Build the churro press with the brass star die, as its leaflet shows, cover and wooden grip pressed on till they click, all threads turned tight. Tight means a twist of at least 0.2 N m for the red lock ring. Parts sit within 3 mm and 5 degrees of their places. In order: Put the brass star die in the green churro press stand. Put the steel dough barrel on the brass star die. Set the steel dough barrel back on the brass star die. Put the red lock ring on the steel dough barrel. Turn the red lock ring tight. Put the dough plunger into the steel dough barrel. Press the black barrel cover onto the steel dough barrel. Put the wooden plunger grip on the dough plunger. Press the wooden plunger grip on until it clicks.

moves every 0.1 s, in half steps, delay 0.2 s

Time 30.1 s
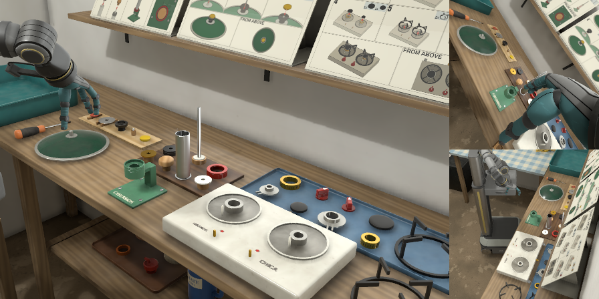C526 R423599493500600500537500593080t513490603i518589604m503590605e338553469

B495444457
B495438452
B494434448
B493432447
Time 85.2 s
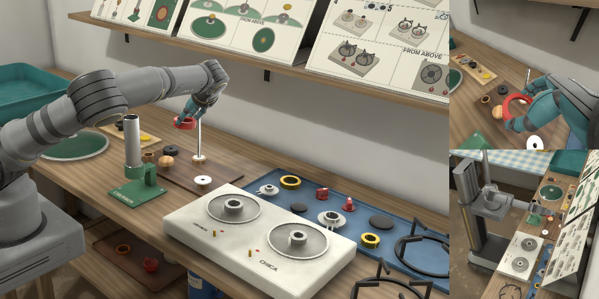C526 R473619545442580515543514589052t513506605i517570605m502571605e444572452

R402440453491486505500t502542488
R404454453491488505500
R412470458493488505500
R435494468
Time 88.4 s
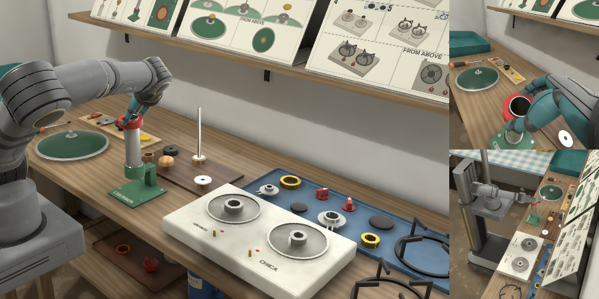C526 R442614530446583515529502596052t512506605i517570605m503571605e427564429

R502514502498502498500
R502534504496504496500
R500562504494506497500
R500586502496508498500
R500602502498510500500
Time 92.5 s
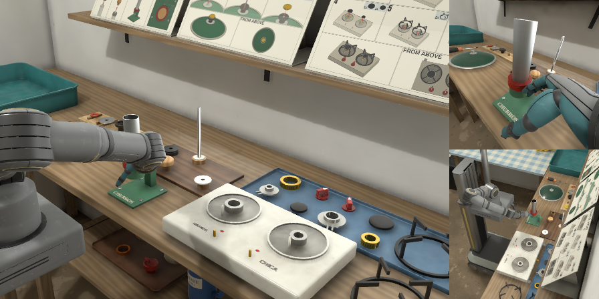C526 R444644511443579524538500592071t513496604i516577606m504582605e425577415

R538500562i500506499
R513500574
R472500588
R441500575
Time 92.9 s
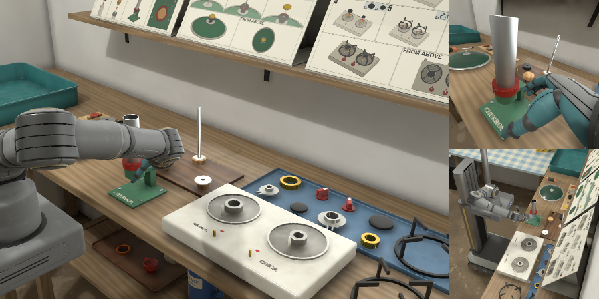C526 R452644518443579522537500593073t513496604i518581605m504582605e432579420

R428500536
R454500496
R500500474
R533500465
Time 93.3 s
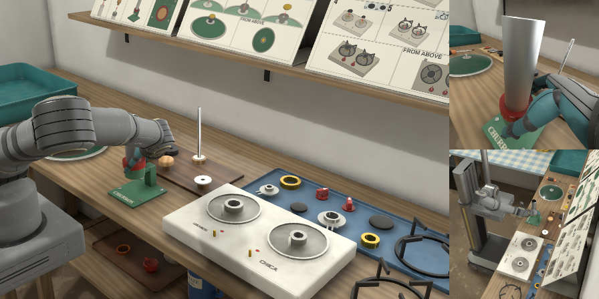C526 R443645529443579522537500593073t513496604i518582605m504582605e437576428

R541500452
R524498440i500495501
R500498436i500493502
R475500443i501491502
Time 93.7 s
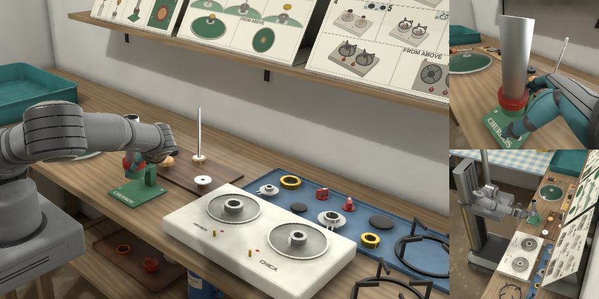C526 R447645523443579523537500593077t513496604i518588604m504583605e434577424

R454500458i502490503
R463502468i502488503
R498502474i505487503
R531504493i507488503
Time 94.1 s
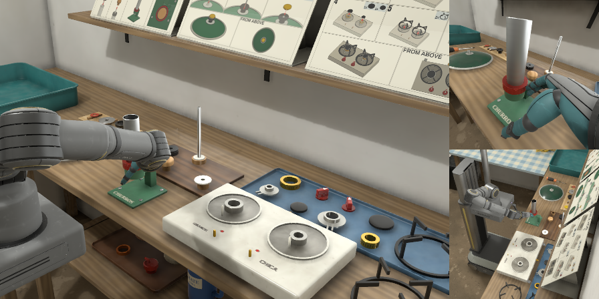C526 R445644513444579525540499592077t513496604i512589603m503583605e427577416

R550502521i503500500
R544500546i500505499
R536502562i499506499
R513500574
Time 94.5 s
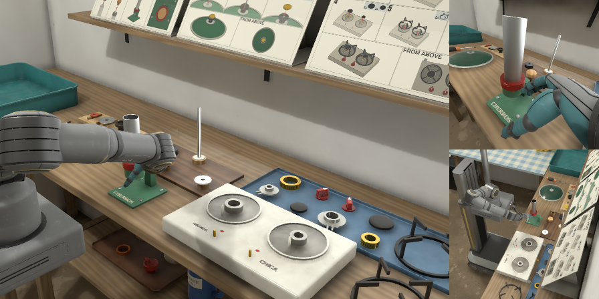C526 R449645513443579523537500593071t513496604i519577606m504582605e428578416

R474500586
R441500575
R428500536
R454500496
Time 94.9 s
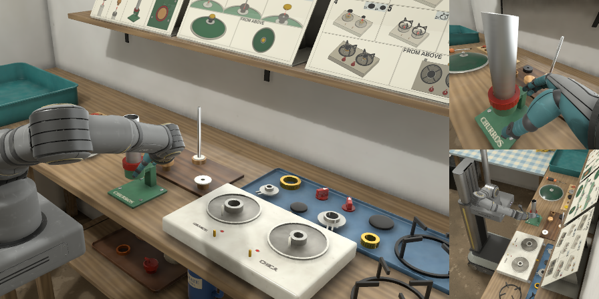C526 R449645526442579522537501593073t513496604i518582606m504582605e436578425

R500498474
R533500465
R541500452
R524500440i500495501
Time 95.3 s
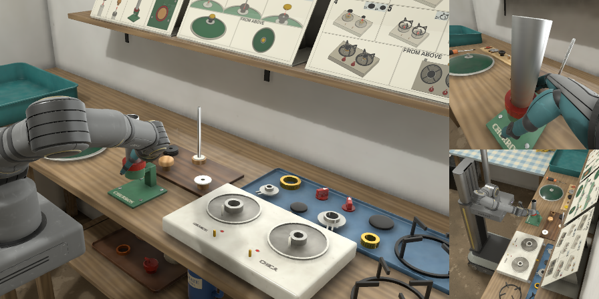C526 R443645527443579523537500593077t513496604i518586605m504585605e435576426

R500498436i500493501
R475500443i500491502
R454500458i501489503
R463500468i502489503
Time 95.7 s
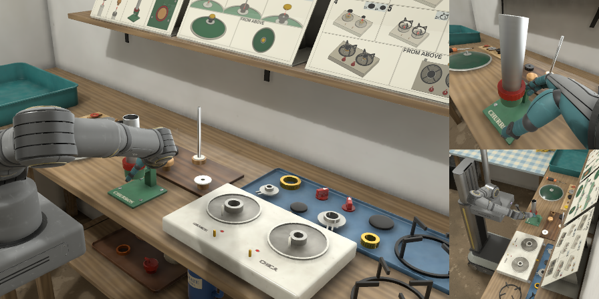C526 R447645517443579523538500592076t513496604i516588603m504583605e432578420

R499502472i504487503
R531502493i506489502
R550502519i503500500
R546502546i501505500
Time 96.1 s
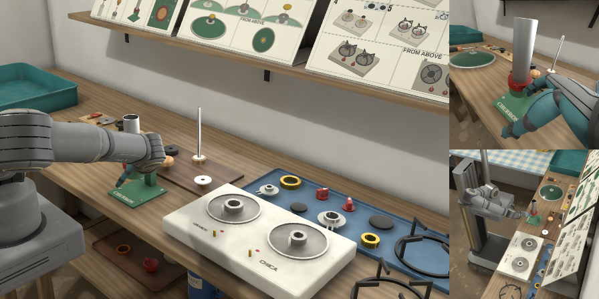C526 R444645511443579524538500592071t513496604i516578606m504582605e425577415

R536502562i500506499
R513500574
R474500586
R441500575i500501500
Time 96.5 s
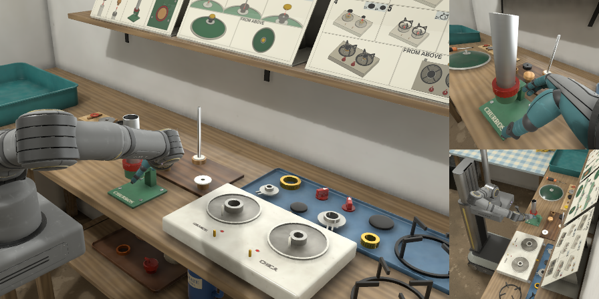C526 R452645518443579522537500593073t513496604i518581606m504582605e433579420

R428500536
R454500496
R500498474
R533500465
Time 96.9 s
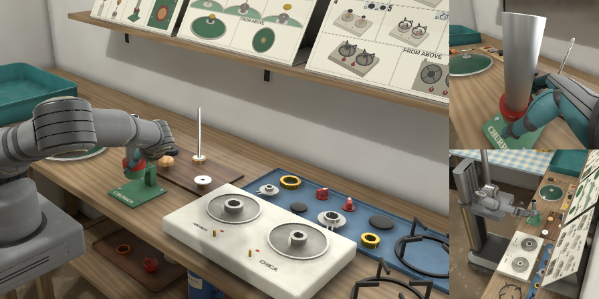C526 R443645529443579522537500593074t513496604i518583605m504582605e437577428

R541500452
R524500440i500495501
R500498436i500493502
R475498443i501491502
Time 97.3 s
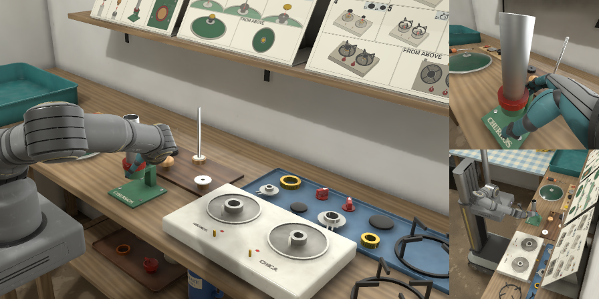C526 R447645523443579523537500593077t513496604i517588604m504583605e435577424

R454500458i502490502
R463500468i503488503
R498502474i506487503
R526502480i507491502
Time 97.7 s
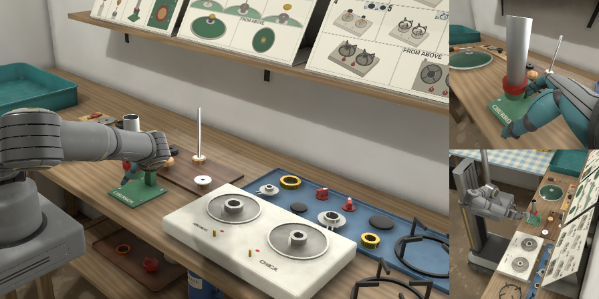C526 R445645513444579524540500592076t513496604i512588603m503583605e427577416

R536502485i502501500
Ri500505499
Ri499506499
hold
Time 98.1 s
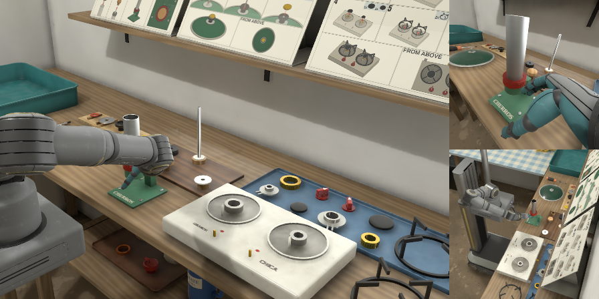C526 R447645510443579523537500593071t513496604i519577606m504582605e426578414

hold
R512500523
R524500546
R532500563
R528500569
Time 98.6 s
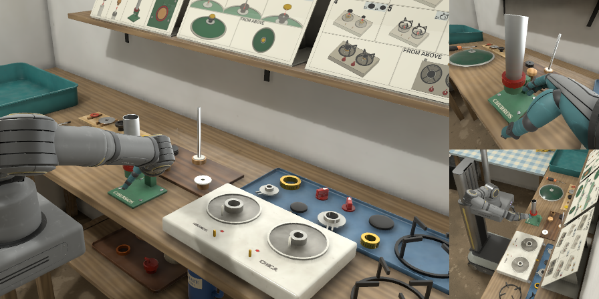C526 R448645510443579523537500593073t513496604i518582605m504582605e427578415

R493502580
R454500586
R430500558
R436500514
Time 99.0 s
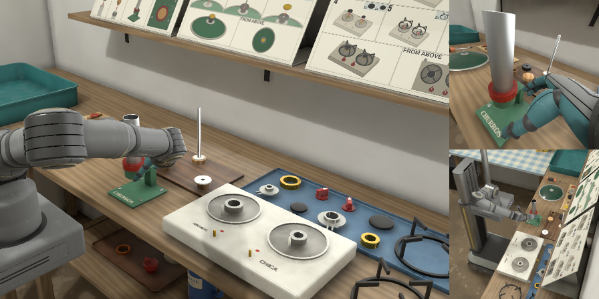C526 R452645522443579522537500593073t513496604i518582605m504582605e436579423

R478500482
R519498470
R538500457
R535498445
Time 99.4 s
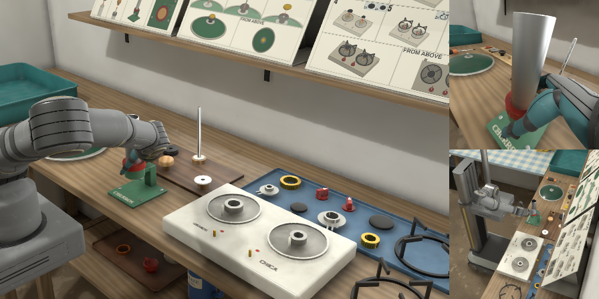C526 R442645528443579523537500593075t513496604i518584605m504584605e436576426

R514500437i499494502
R490500439i500491502
R464500450i501490503
R453500464i502488503
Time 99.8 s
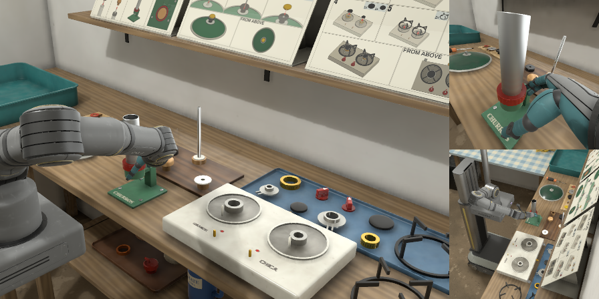C526 R447645520443579523538500593077t513496604i517589604m504583605e433578421

R481502470i504487503
R516502479i507485504
R541504508i506491502
R549502535i501502500
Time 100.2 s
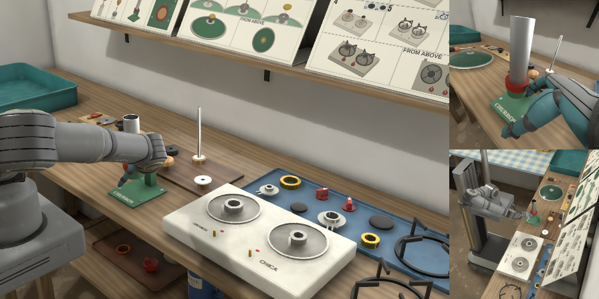C526 R443645512444579524539500592073t513496604i513583605m503582605e425577415

R541502556i499507499
R530500567
R493500580
R454500584
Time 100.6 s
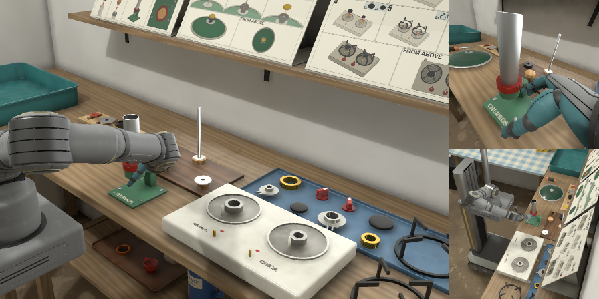C526 R450645516443579523537500593072t513496604i518579606m504582605e432579419

R433500556
R438500514
R478498482
R519498470
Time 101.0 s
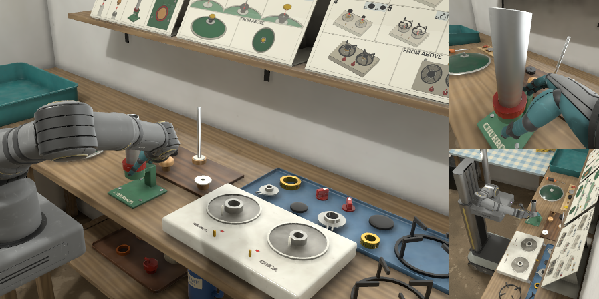C526 R446646529443579522537501593073t513496604i517582606m504582605e438578428

R538500457
R535500445
R512500437i500494501
R488500439i501492501
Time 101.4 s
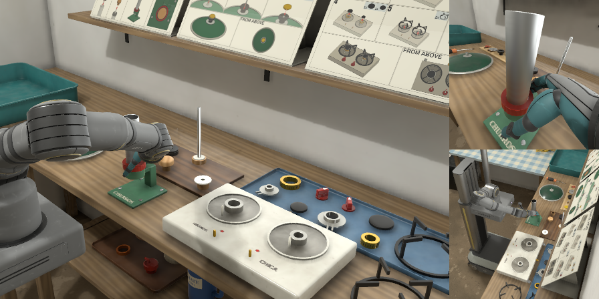C526 R445646525443579523537500593076t513496604i518587605m504584605e435577424

R464500450i502491501
R453500464i502490502
R480500472i505488503
R516502479i507488503
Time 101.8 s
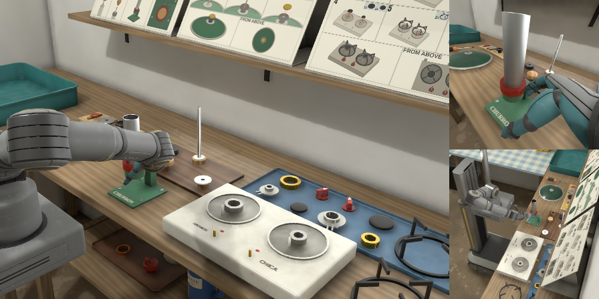C526 R446645515444579524539500592077t513496604i514589603m504583605e429578417

R546502506
R549502533i500503500
R541502556i499506500
R528502569
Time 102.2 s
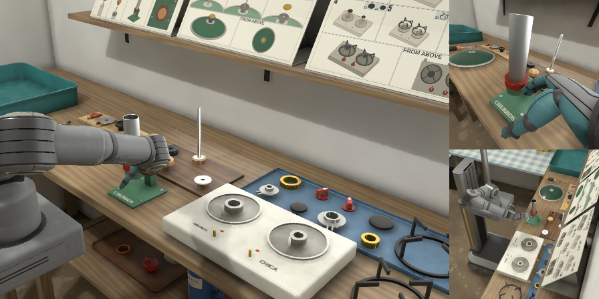C526 R446645511443579523538500593070t513496604i519576606m504582605e427578415

R495500580
R454500586
R433500556
R436500514
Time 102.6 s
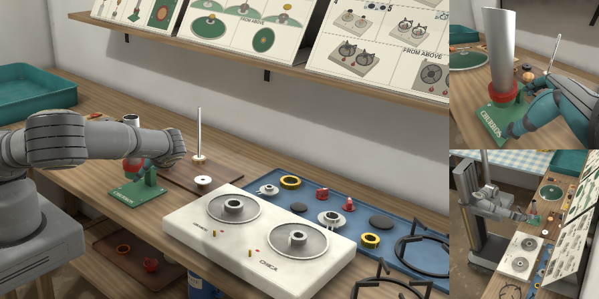C526 R452646522443579522537500593073t513496604i518582606m504582605e436580424

R478498482
R519498470
R538500457i500498500
R535500445
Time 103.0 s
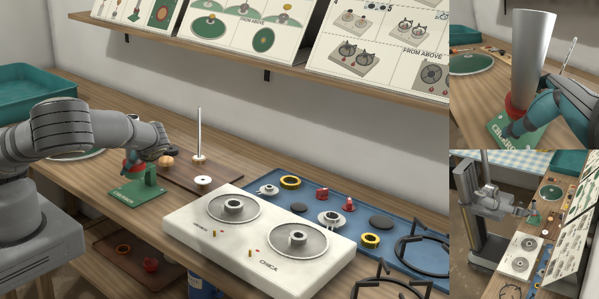C526 R442646528443579523537500593075t513496604i518584605m504584605e436577426

R512500437i500494501
R490498439i500491502
R464498450i501490502
R453500464i502489502
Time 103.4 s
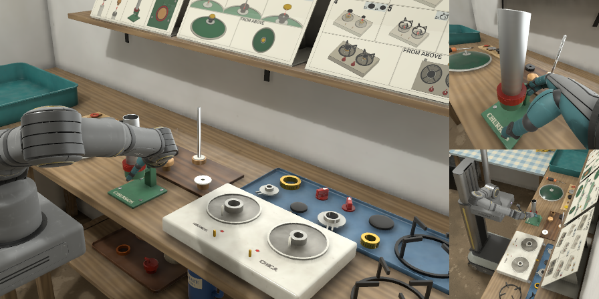C526 R447646520443579523538500593077t513496604i517589604m504583605e433578421

R480502472i503487503
R514502475i506488503
R536502483i505497501
Ri502504500
